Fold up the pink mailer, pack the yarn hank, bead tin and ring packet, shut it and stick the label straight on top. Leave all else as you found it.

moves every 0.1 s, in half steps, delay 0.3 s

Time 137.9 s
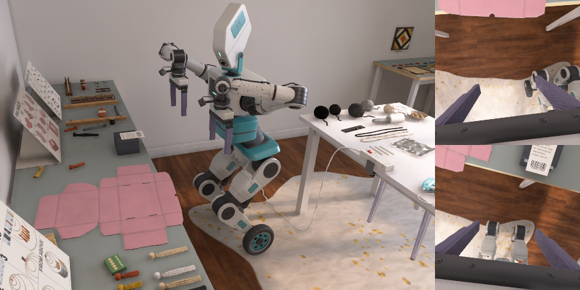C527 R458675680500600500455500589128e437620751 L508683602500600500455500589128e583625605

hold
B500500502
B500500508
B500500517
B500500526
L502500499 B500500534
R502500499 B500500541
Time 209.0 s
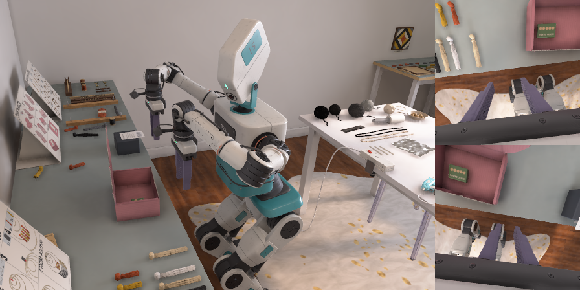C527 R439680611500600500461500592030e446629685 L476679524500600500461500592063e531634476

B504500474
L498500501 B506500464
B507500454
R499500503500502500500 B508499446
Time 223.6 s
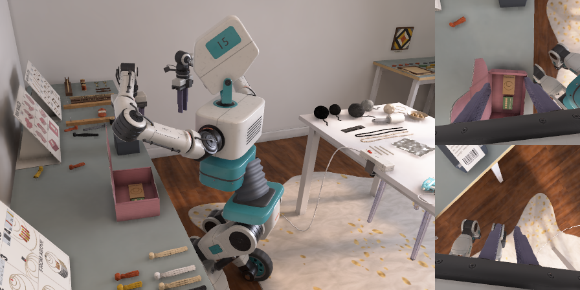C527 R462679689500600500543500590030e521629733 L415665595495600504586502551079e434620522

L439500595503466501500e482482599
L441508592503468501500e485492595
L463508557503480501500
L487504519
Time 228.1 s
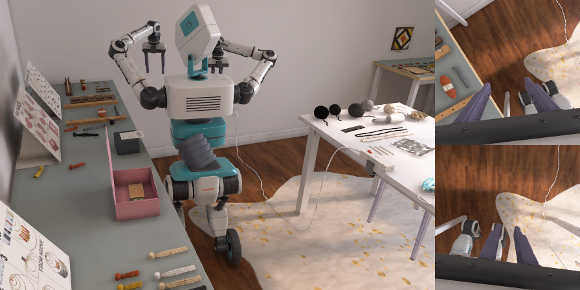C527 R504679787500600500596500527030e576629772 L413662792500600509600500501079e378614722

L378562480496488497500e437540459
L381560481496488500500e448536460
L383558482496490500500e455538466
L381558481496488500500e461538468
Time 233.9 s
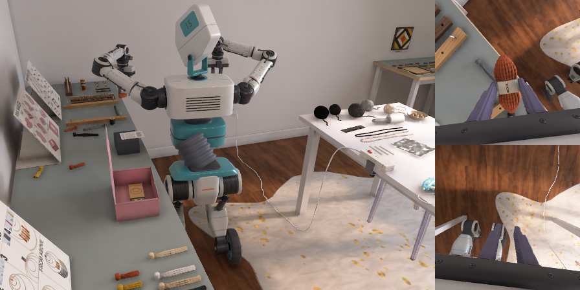C527 R504679787500600500596500527030e576629772 L373696788500600500597500474049e360632715

L621490523499546498500e548486550
L620490521499544498500e553488552
L618490522502544499500e558490552
L618490522502544499500e564494552
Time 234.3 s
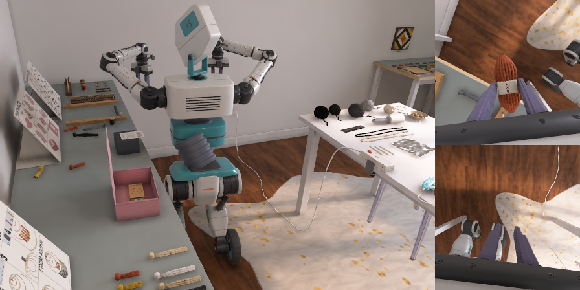C527 R504679787500600500596500527030e576629772 L403693793500600500578500438049e370629726

L618490522499544498500e573496552
L619492524499546498500e580498549
L619492524502546499500e585500544
L611490521502542499500e583502536
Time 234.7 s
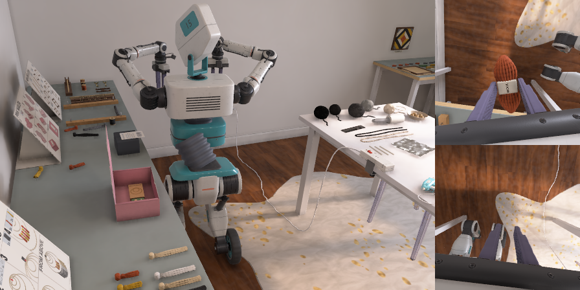C527 R504680787500600500596500527030e576629772 L427691797500600499556500417049e385627738

L568494512502524499500
L521500503502508499500
hold
hold
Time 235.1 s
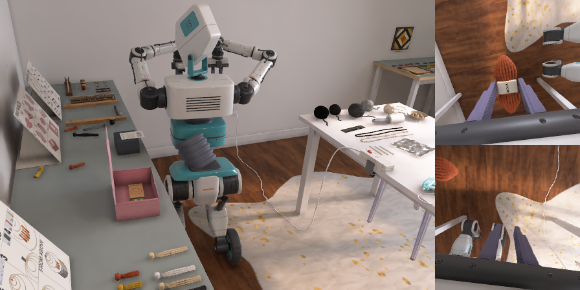C527 R504680787500600500596500526030e576629772 L452689801500600499527499404049e402627746

hold
hold
B498500502
B494500508
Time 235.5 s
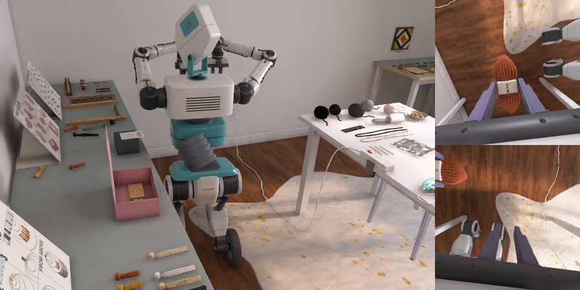C527 R504679787500600500596500527030e576629772 L453690801500600500525500403049e402627746

B487500516
B480500524
L499498498 B474499532
B469499540
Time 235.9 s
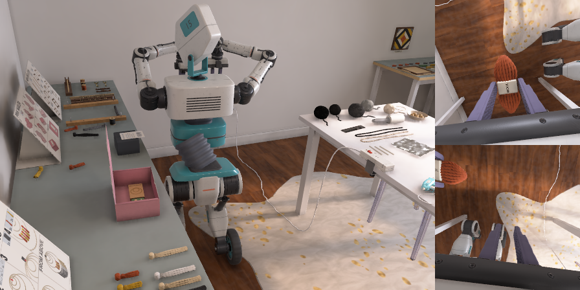C527 R501680784500600500595500530030e574629771 L449690796500600500529500404049e401627741

R497500499 B463498547
L497498499 B458498553
B453497559
B449497564
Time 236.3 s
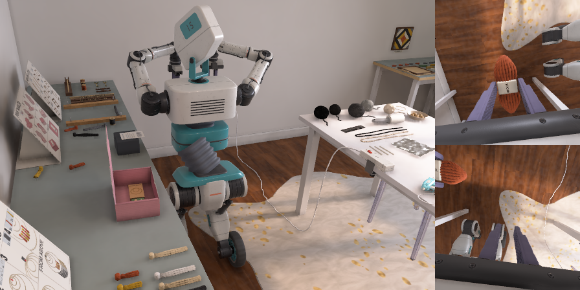C527 R494680774500600500592500540030e567629768 L441690780500600500539500408049e399627718

L501500497500498500500 B446497569
B443496573
L500500500 B440496576
B438496578
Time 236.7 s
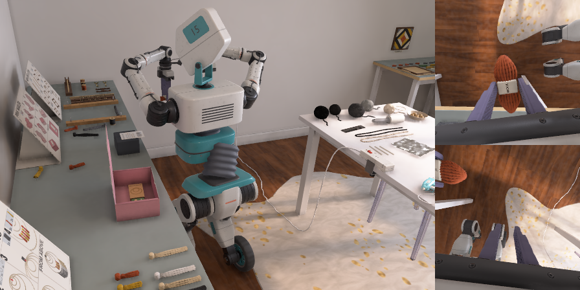C527 R483680753500600500582500557030e556629762 L430690748500600500557500418049e401627679

B437495580
B437495580
B438495579
B439495578
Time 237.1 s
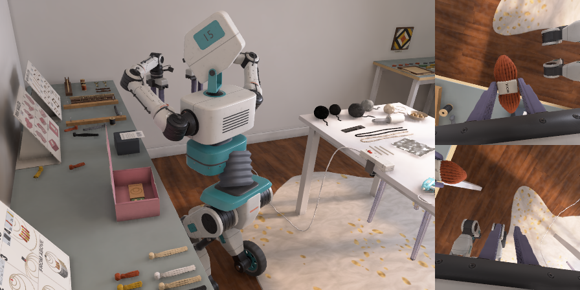C527 R477680725500600500565500576030e545629752 L426690707500600500576500434049e415627633

B440496577
B442496574
B445496569
B449497565
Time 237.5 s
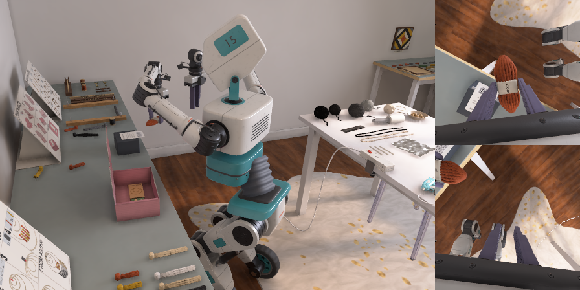C527 R477680696500600500545500589030e537629739 L433690667500600500589500455049e440627592

B453498560
B458498554
B463498547
R499500503 L499500503 B468499540
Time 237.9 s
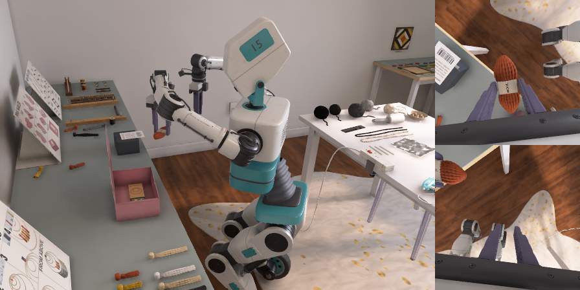C527 R483680672500600500526500597030e533629727 L445690635500600500597500474049e467627563

B474499533
B480500526
B486500518
R501502502 L499500503500502500500 B493500509
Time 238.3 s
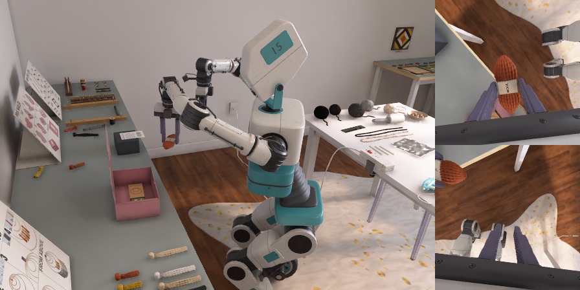C527 R490679659500600500513500599030e532629719 L457689617500600500599500487049e488627549

B501500506
B510500515
R497500499 L499502498 B519501531
R496500497 L498502496 B527501547
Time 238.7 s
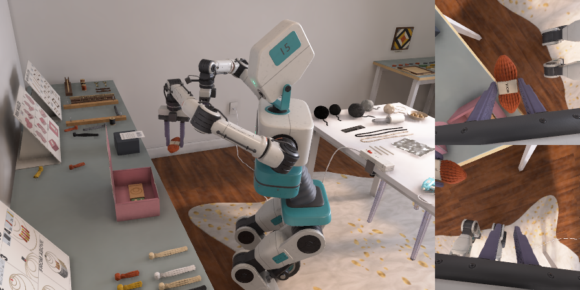C527 R491679655499600500509500600030e531629717 L460689612500600500599500490049e493627545

B533502558
L499500498 B537502564
R499500498 B538502565
B536502562
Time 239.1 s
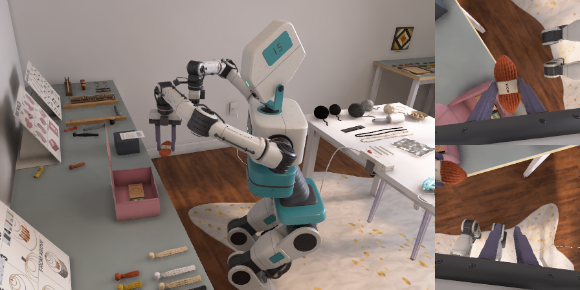C527 R473679643500600500496500600030e505629709 L448689596500600500600500503049e490627534

B531502554
B524501542
B515501526
B506500510
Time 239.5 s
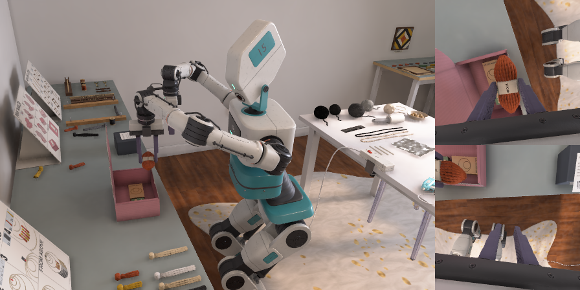C527 R449680619500600500476500597030e469629692 L434690568500600501597500524049e488627517

R502500504 L502500504
R502500504
L498500501
hold
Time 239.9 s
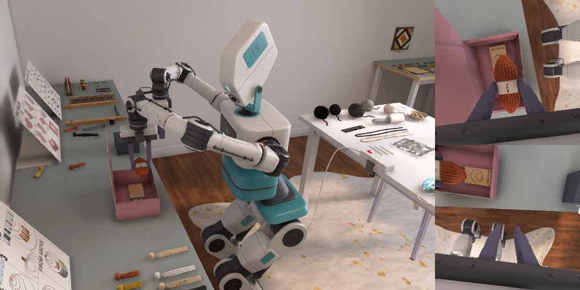C527 R446680615500600500472500596030e461629687 L432689564500600500596500527049e488627513

hold
hold
L481540491500498500500
L465580486500496500500
L471594489
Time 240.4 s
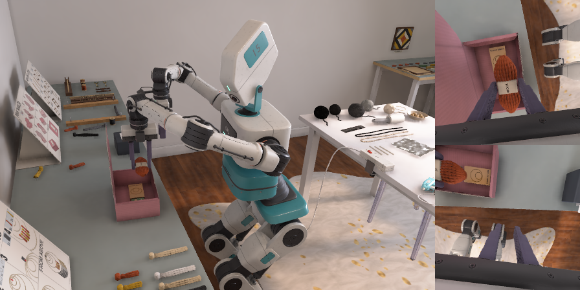C527 R446680616500600500473500596030e461629688 L432689564500600500596500526049e488627514

L487588495e489536494
L496582497e492532493
L500574500e493530494
L500556500
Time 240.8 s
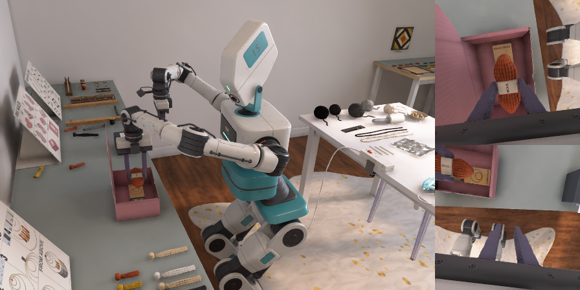C527 R446680616500600500473500596030e461629688 L427708562500600500596500528049e484637514

L500532500500498500514
L500514500
hold
hold
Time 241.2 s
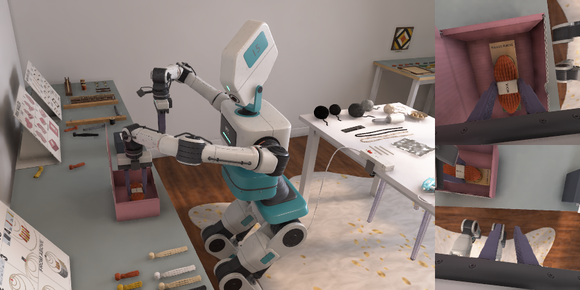C527 R446680616500600500473500596030e461629688 L427720562500600500596500528049e483643513

hold
hold
R465482488498528496500 L500446500
R432464477497558493497 L501392497500500500496
R421462473497566493500 L502378481503500501500e521442492
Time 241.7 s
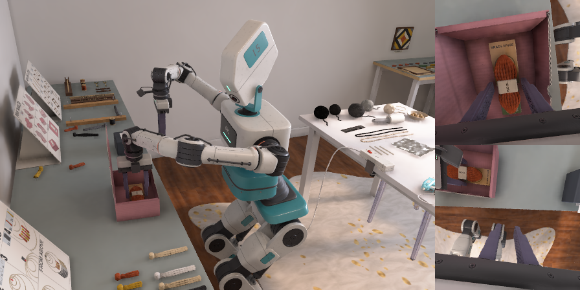C527 R446680616500600500473500596030e461629688 L427721562500600500596500529063e483643513

R420466471497566495500 L504388465505500502486e527446478
R419472469497568495500 L507398444506500504500
R418480472496568495500 L509406425509502505482
R418488472494566496500 L510410418511502504500
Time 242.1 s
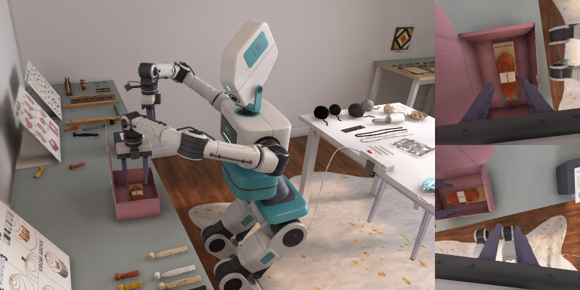C527 R429672610505600496519503598027e458626677 L427697558499600502596501529057e487632511

R418494472495566498500e491492447 L507412417511500504492e541476452
R418502472495568498500 L503424417511500506500e537478461
R418508472493568499500 L494440417510500507495
R418514472493568499500 L481464418509500505500
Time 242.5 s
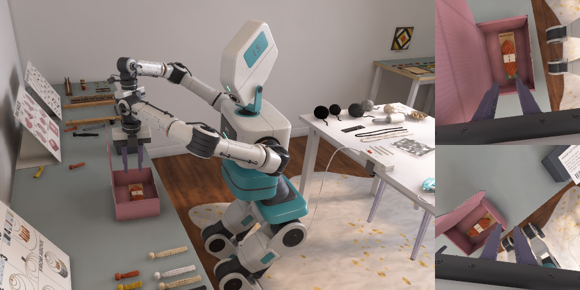C527 R414668605506599490560504580027e455624665 L429678543495599509596502528032e496626498

R422516475493562499500 L471488419511500504500
R450512484496538500500 L457516418511500506500
L450532426510500507500
L467524458504500505500
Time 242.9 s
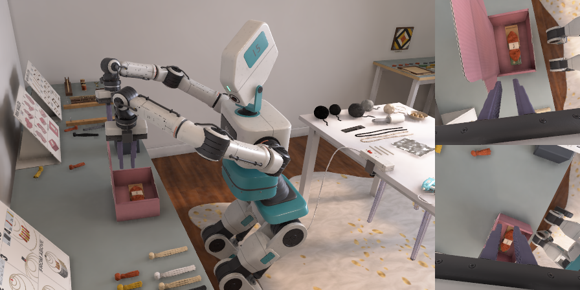C527 R396670599502599483592505539027e452627651 L426667524491598517596504528027e500626493

L488508488
hold
hold
hold
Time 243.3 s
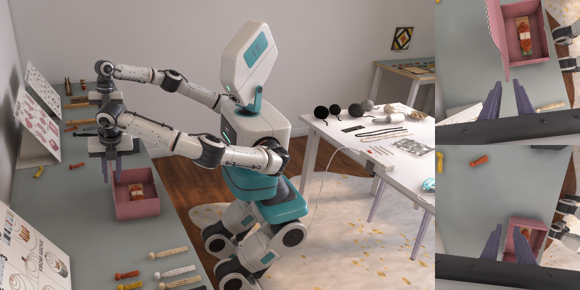C527 R392671597500598482596505529027e452628649 L418672512488596524596505528027e497631493

R500500500500502500500
hold
R500500500500500500500
hold
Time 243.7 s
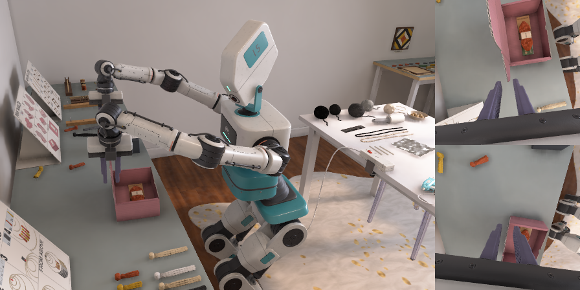C527 R392671597500598482596505529027e452628650 L418672512488597523596505529027e497631493

hold
R504544494503500492500 L498542514503500492500
R507584488504500485500 L494582525505500487500e476532511
R506582489503500488500 L492580521503502488500
R506550493502502495473 L499546512502500495473
R505520497 L501518506502500499500
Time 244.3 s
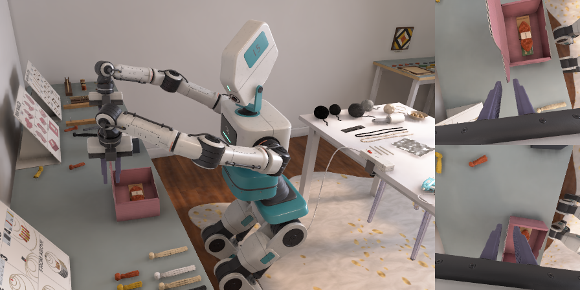C527 R393681596506598484596499529027e450632648 L417681515493597525596500529027e495635494

hold
L501502502
hold
R500500500
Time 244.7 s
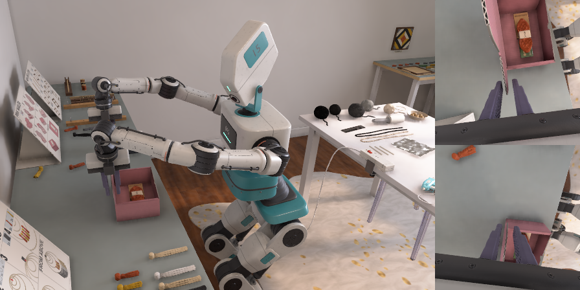C527 R394687595508598484596497528027e449635648 L417687516496596526596497528003e493638495

R500500500500502500500 L500500500499498498500
R507500501502514499500 L505500502499484498500
R515500504502530499500 L514500507499468498500
R523498502502546499500 L521500512497454499500
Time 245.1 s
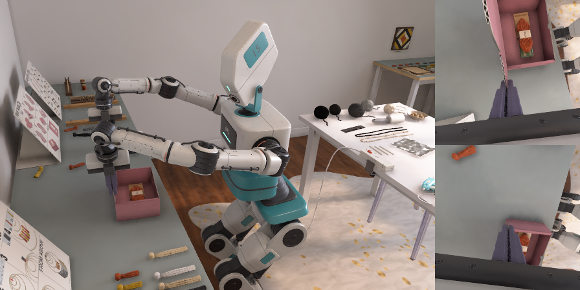C527 R394687595508598484596497528002e449635649 L417687516496596526596497528002e493638494

R529498500502558499500e512472550 L525500515497442499500e543480460
R531498496502564499500 L525500519497436499500e539474471
R532498494502568499500 L522500523497434499500e530472484
R532498489502568499500 L520500528497434499500
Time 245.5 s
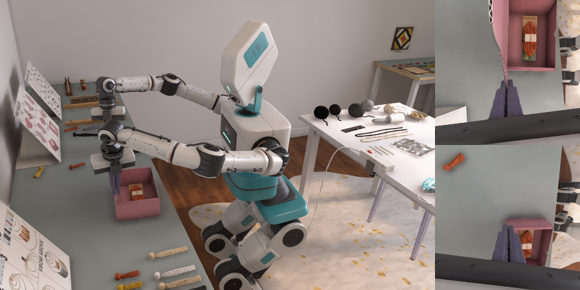C527 R397687596503599484600497500002e451631659 L420687518489597523584497554002e501635485

R533500485501568502500 L518500529498432501500
R531500481501568502500 L515502533498432501500
R528500480499566503500 L511502532499434503500e500466520
R525502477498564505500 L509504533499436507500e498464525
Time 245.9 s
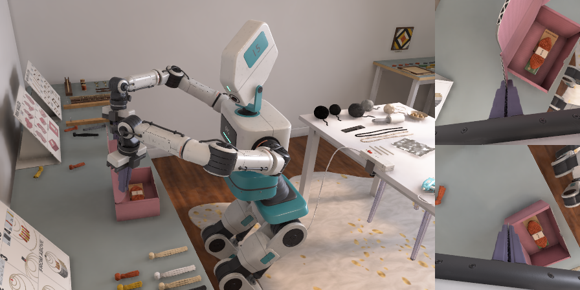C527 R405687594493599485587499451002e454625665 L425687523479597513546499589002e508629482

R525504477495562509500 L509506533498438510500e498466528
R523508478493558512500 L506508532498444514500
R520510482490550516500 L506512528498452519500
R522516490488532526500 L511518519496468529500
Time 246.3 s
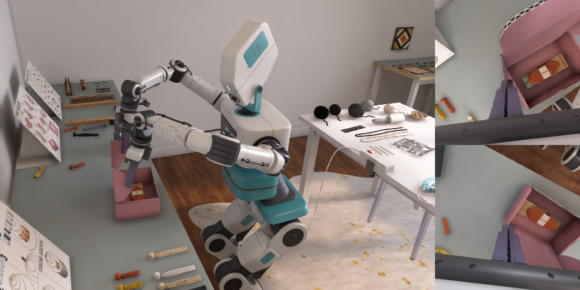C527 R411688589480597491547501412002e458618663 L428688531470595496491501600002e508622487

R524524500486516535500 L519524513491486537500
R524526504487506537500 L521528508489496538500
R520528506490502536500 L519530507488498536500e504486509
R516526506492500530500e501500502 L515528504490498531500
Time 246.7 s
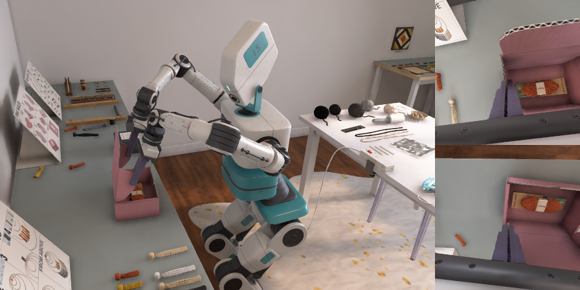C527 R415691586461592490523499403002e463611664 L430691535455588485466499594002e510617490

R512520503493500523520 L512520503492498526500
R504512500495500513500 L505512502495500513500
L501506502
hold
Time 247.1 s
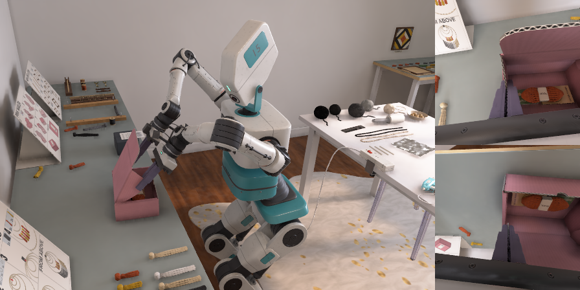C527 R420697588438577483523497403002e465609665 L434696537433571479466497594002e510615491

hold
L500502500500500500500
R506496504501500497500
R546480518507494490500
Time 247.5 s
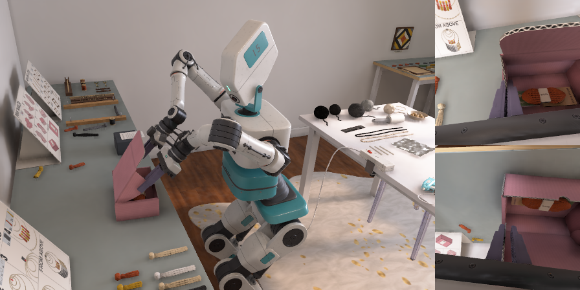C527 R420698587435574482523496403022e465610664 L435697537430568478466497594002e509615492

R579464536513488481500
R553462552512492479500
R509470562508496479503e525508577
R472472566507492481500e517524578
